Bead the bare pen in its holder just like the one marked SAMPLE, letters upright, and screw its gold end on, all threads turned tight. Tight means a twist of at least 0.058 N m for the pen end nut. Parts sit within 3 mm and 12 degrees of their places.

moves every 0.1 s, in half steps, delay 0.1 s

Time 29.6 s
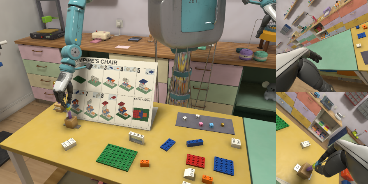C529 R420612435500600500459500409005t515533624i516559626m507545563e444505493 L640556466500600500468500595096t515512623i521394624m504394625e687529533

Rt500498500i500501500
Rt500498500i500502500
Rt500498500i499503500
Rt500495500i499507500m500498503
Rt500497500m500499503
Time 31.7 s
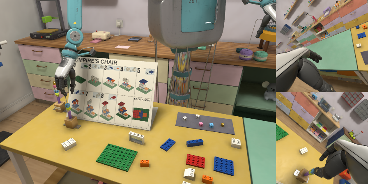C529 R430597433500600500455499411014t515527624i515567625m506544574e442488494 L640556466500600500468500595096t515512623i521394624m504394625e687529533

R607512487502516500500
R609514487502518500500
R609514485500518500500
R611512485500518500500
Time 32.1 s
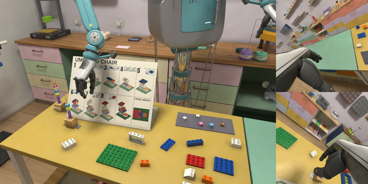C529 R452599430500600500445500417014t515527624i515567625m506544574e443498493 L640556466500600500468500595096t515512623i521394624m504394625e687529533

R611508487500518500500
R611508489500520500500
R611508489500520500500
R611506491500520500500e550592473
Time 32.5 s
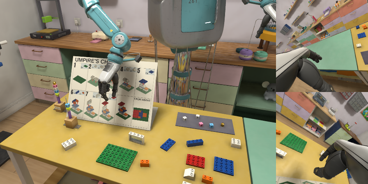C529 R475601428500600500434500425014t515527624i515567625m506544574e449517490 L640556466500600500468500595096t515512623i521394624m504394625e687529533

R611504491498520500500e560586468
R611504493498520500500
R610506497500520500500
R610510501502520500500
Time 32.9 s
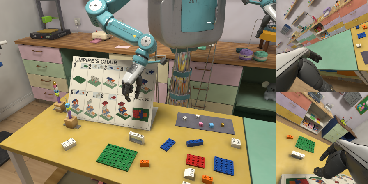C529 R498602426500600500424500435014t515527624i515567625m506544574e463534483 L640556466500600500468500595096t515512623i521394624m504394625e687529533

R608520507500520502500
R605530513500520502500
R603538518500520500500e599552484
R599544524500520500500e599544492
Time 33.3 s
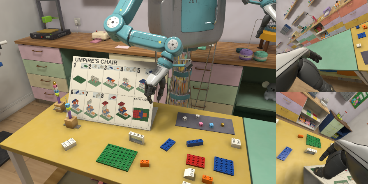C529 R521607428500600500415500447014t515527624i515567625m506544574e484547479 L640556466500600500468500595096t515512623i521394624m504394625e687529533

R592552530500518500500e596540502
R586560535500516500500e593536512
R578564539498516500500e587530517
R568562538498514500500
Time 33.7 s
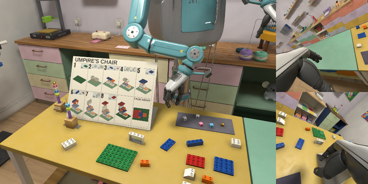C529 R539618434500600500409500459014t515527624i515567625m506544574e503555480 L640556466500600500468500595096t515512623i521394624m504394625e687529533

R556554534500510500500
R542542527500508498500
R527528518
hold
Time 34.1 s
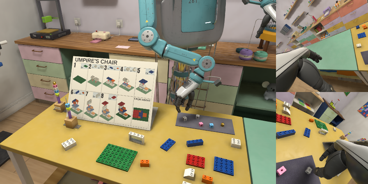C529 R550628441500600500406500466014t515527624i515567625m506544574e515558484 L640556466500600500468500595096t515512623i521394624m504394625e687529533

R502504502500500500500
hold
hold
R502518496
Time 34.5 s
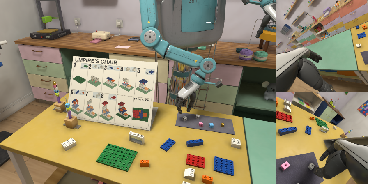C529 R551629441500600500406500466014t515527624i515567625m506544574e515558484 L640556466500600500468500595096t515512623i521394624m504394625e687529533

R502538492
R502542492
R502534494
R502520498
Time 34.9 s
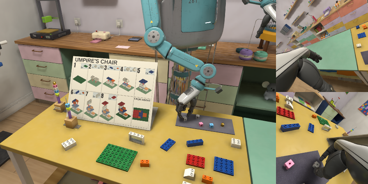C529 R551637440500600500406500466014t515527624i515567625m506544574e521558484 L640556466500600500468500595096t515512623i521394624m504394625e687529533

hold
hold
hold
R500500500500502500500t500505500i500496500
hold
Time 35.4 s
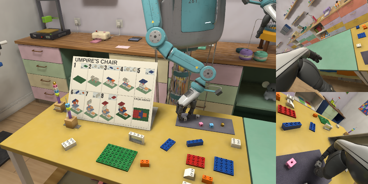C529 R552638440500600500406500466013t515528624i515566625m506544574e521558484 L640556466500600500468500595096t515512623i521394624m504394625e687529533

Rt500505500
Rt500505500i500496500
Rt500504500i500496500
Rt500504500i500496500
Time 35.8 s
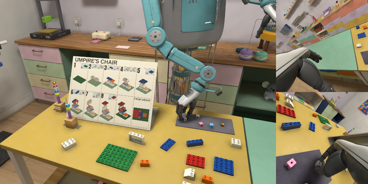C529 R552638440500600500406500467004t515534625i515562625m506544574e522558484 L640556466500600500468500595096t515512623i521394624m504394625e687529533

Rt500501500i500499500
Rt501504498i501496498m500500499
Rt501508497i501492497m500500497
Rt501510497i502490497
R498488500m500500497
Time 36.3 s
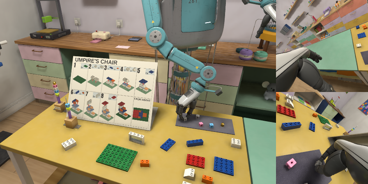C529 R552638440500600500406500467003t515535624i516560625m506544572e522558484 L640556466500600500468500595096t515512623i521394624m504394625e687529533

R496468498500498500500m500500497
R486450493500496500500m500500497
R467438486500492500500m500500497e435492484
R447432479500488500500e417486479
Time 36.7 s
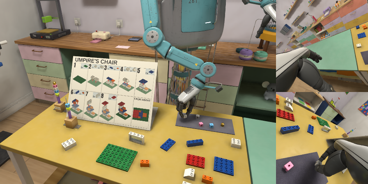C529 R550630439500600500406500465002t515535624i516560625m506544569e513557483 L640556466500600500468500595096t515512623i521394624m504394625e687529533

R430430470502484500500t501509497m500500497
R422428467502480500500
R418428467500480500500
R414432469500480500500m500500497
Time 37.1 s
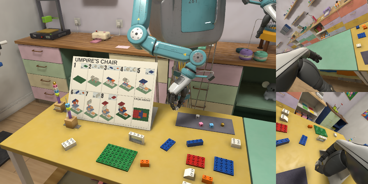C529 R535615433500600500412500453002t515535624i516560625m506544566e493552479 L640556466500600500468500595096t515512623i521394624m504394625e687529533

R408438472500478500500e398448494
R401446478500476502500e394440501
R395456485500476500500e395432514
R392466491502476500500e396426524
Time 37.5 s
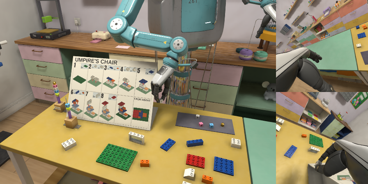C529 R516603428500600499420500440002t515535624i516560625m507544563e471540480 L640556466500600500468500595096t515512623i521394624m504394625e687529533

R388474497502476500500e402416530
R388482503500476500500
R385488507500476500500
R385494509500476500500
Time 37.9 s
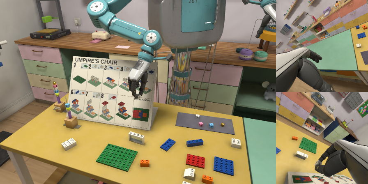C529 R492598427500600500432500427002t515535624i516560625m507544563e452521487 L640556466500600500468500595096t515512623i521394624m504394625e687529533

R385496511500478500500
R385496511500478500500
R385496511500476500500
R387494511500476498500
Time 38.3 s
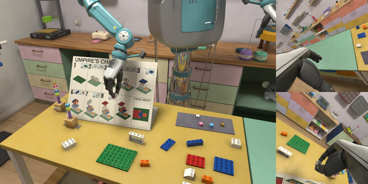C529 R468597429500600500445500416002t515535624i516560625m507544563e443500492 L640556466500600500468500595096t515512623i521394624m504394625e687529533

R387494513500478498500
R387494511500480500500
R387494511500480500500
R391494511500480500500
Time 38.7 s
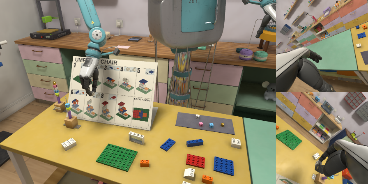C529 R445596432500600500459500409002t515535624i516560625m507544563e443487493 L640556466500600500468500595096t515512623i521394624m504394625e687529533

R397492512500482500500
R413494511500488500500
R435496510500492500500
R457500507500494500500
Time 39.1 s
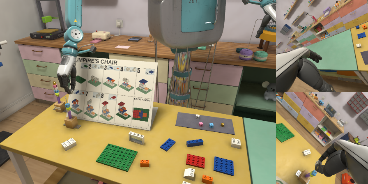C529 R425594434500600500470500405002t515535624i516560625m507544563e441488497 L640556466500600500468500595096t515512623i521394624m504394625e687529533

R478500505
hold
hold
hold
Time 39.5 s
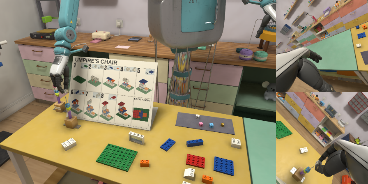C529 R421594435500600500472500404002t515535624i516560625m507544563e440490499 L640556466500600500468500595096t515512623i521394624m504394625e687529533

hold
R500504500
R500508500
R500512500
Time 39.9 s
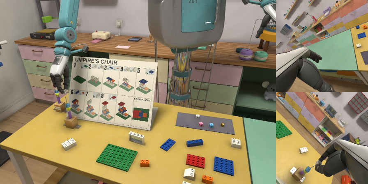C529 R421595435500600500471500404002t515535624i516560625m507544563e441490499 L640556466500600500468500595096t515512623i521394624m504394625e687529533

R500512500
R500512498
R500512500
R500512500
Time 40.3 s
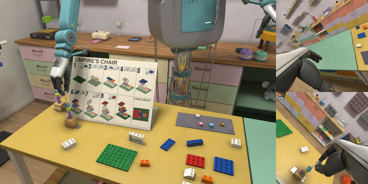C529 R421598435500600500472500404002t515535624i516560625m507544563e441492499 L640556466500600500468500595096t515512623i521394624m504394625e687529533

R500512500t502509497m500501499
R500512500
R500512500
R500512500
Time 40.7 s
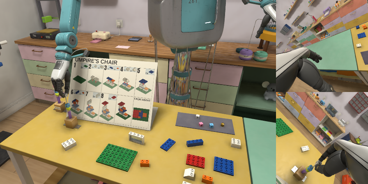C529 R421600435500600500472500404003t516535624i516560625m507545562e441494498 L640556466500600500468500595096t515512623i521394624m504394625e687529533

R498514500e500514500 Le500500500
R498516502e502516500
R502516498e502516500 Le500502500
R502512500e504512498
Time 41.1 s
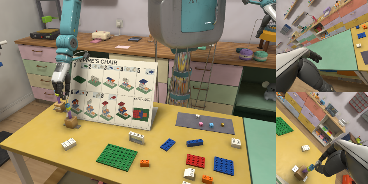C529 R421603435500600500471500404003t516535624i516560625m507545562e441497498 L640556466500600500468500595096t515512623i521394624m504394625e687530533

R502506496
hold
hold
hold
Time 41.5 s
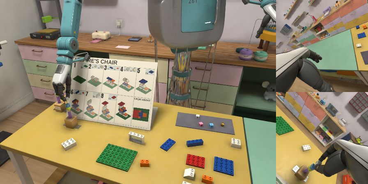C529 R421604435500600500471500404003t516535624i516560625m507545562e441498497 L640556466500600500468500595096t515512623i521394624m504394625e687530533

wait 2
R500502500
R500506500502500502500
R500510500502500504500
R500512500502500506500
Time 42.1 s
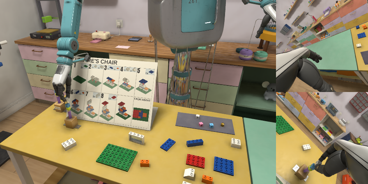C529 R421605435499600501471500404003t516535624i516560625m507545562e442498496 L640556466500600500468500595096t515512623i521394624m504394625e687530533

R500510500502500506500
R500510500502500506500
R502512500502500506500
R502512500502500506500
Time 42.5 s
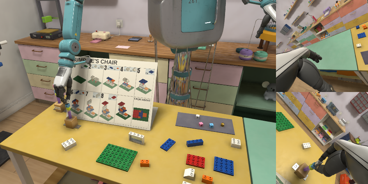C529 R421607435494600502471500404003t516535624i516560625m507545562e443499493 L640556466500600500468500595096t515512623i521394624m504394625e687530533

R500510500502500504500
R500506500
hold
hold
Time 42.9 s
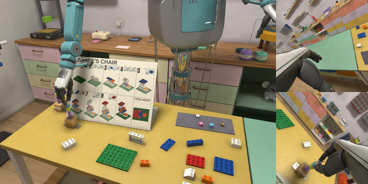C529 R421609435492600502471500404003t516535624i516560625m507545562e444499491 L640556466500600500468500595096t515512623i521394624m504394625e687530533

Rt500505499i500494498
Rt500501500i500499500
Rt500499500i500501500
Rt500499500i500502500
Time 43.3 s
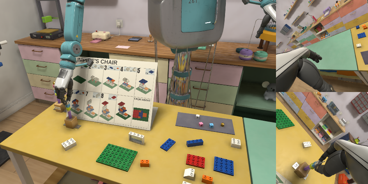C529 R421609435492600503471500404005t516534624i516562625m507545562e444499491 L640556466500600500468500595096t515512623i521394624m504394625e687530533

Rt500498500i500502500
Rt500498500i500503500
Rt500496500i500504500
Rt500496500i500503500m500500502
Rt500496500m500499506
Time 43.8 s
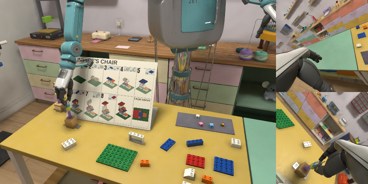C529 R421609435492600503471500404010t516531624i516565625m507545562e444499491 L640556466500600500468500595096t515512623i521394624m504394625e687530533

Rm500500507
Ri499501500m500500506
Rm500500502
R498494500m500500502
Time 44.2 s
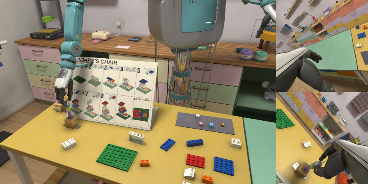C529 R421609435492600503471500404013t516528624i516567625m507545569e444499491 L640556466500600500468500595096t515512623i521394624m504394625e687530533

R498478500t500499500m500500502
R500464500
R506454500m500500502
R510448501
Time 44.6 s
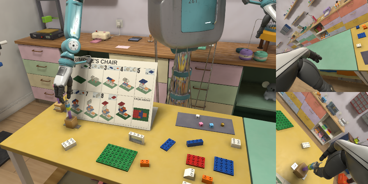C529 R421604435493600502471500404014t515527624i515567625m507544571e441497499 L640556466500600500468500595096t515512623i521394624m504394625e687530533

R526456494500496500500m499500502
R549470489
R575486483500494500500
R595494480500492498500m500499501
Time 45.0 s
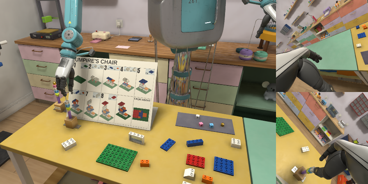C529 R428596434492600502473500404014t515527624i515567625m506544573e440492502 L640556466500600500468500595096t515512623i521394624m504394625e687530533

R610500479500492498500
R614502479500492498500
R614502477500490498500
R614502477500490498500
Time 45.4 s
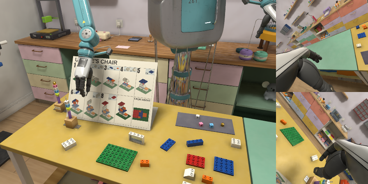C529 R450596429493600502479500402013t515527624i515567625m506543574e441495497 L640556466500600500468500595096t515512623i521394624m504394625e687530533

R616502479500490498500
R615504483500490498500
R615506487500490498500
R615506489500490498500
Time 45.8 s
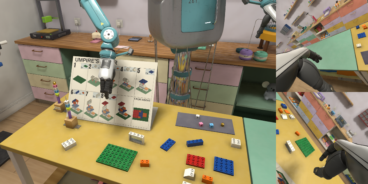C529 R474596425494600502486501401013t515527624i515567625m506543574e445499488 L640556466500600500468500595096t515512623i521394624m504394625e687530533

R615508491500488498500
R617512495500488496500
R616514499500488496500e548530441
R616514501500490498500
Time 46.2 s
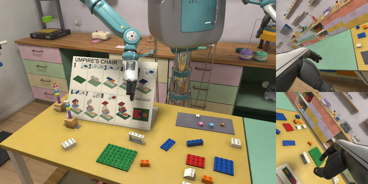C529 R499598424496600501494501400013t515527624i515567625m506543574e453506477 L640556466500600500468500595096t515512623i521394624m504394625e687529533

R614514503498490498500
R614520509500488498500
R614522511500488498500e569538450
R613526513500490498500e575538453
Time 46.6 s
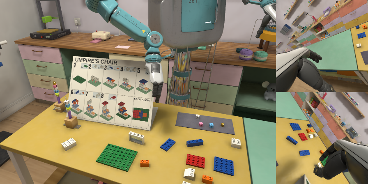C529 R523602425497600501502501400013t515527624i515567625m506543574e467514466 L640556466500600500468500595096t515512623i521394624m504394625e687529533

R610532511498490498500e581544461
R608540511500490498500e584548469
R602552510500490498500e588550477
R598562508500492498500e589554487
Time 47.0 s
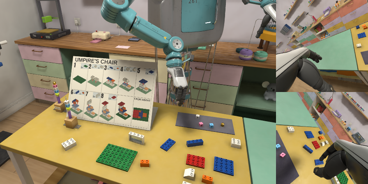C529 R545609427498600501509501400013t515527624i515567625m506543574e484524459 L640556466500600500468500595096t515512623i521394624m504394625e687530533

R586568505500492498500e586554497
R572570502498492498500e580550507
R552564501498494498500e565542512
R536554500
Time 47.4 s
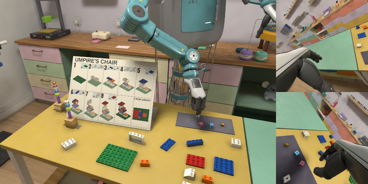C529 R562624428499600500514500401013t515527624i515567625m506543574e501534459 L640555466500600500468500595096t515512623i521394624m504394625e687529533

R520534499
R508514500
R502502500500498500500
hold
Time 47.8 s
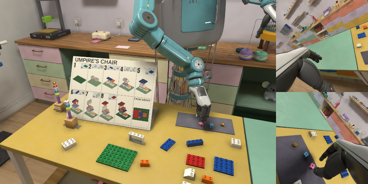C529 R566630428500600500515500401013t515527624i515567625m506543574e505537461 L640556466500600500468500595096t515512623i521394624m504394625e687529533

hold
R502518498
R504536500498498498500
R504542500
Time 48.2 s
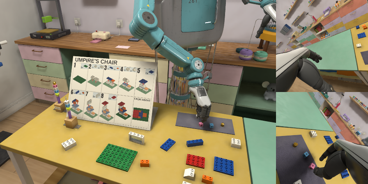C529 R566632428500600500516500401013t515527624i515567625m506543574e506539462 L640556466500600500468500595096t515512623i521394624m504394625e687529533

R504534500
R504518500
R502506502
hold
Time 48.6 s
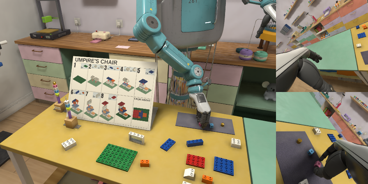C529 R567638428500600500517500401013t515527624i515567625m506543574e509541464 L640556466500600500468500595096t515512623i521394624m504394625e687529533

hold
hold
Rt499504500i500495500
hold
Rt500504500
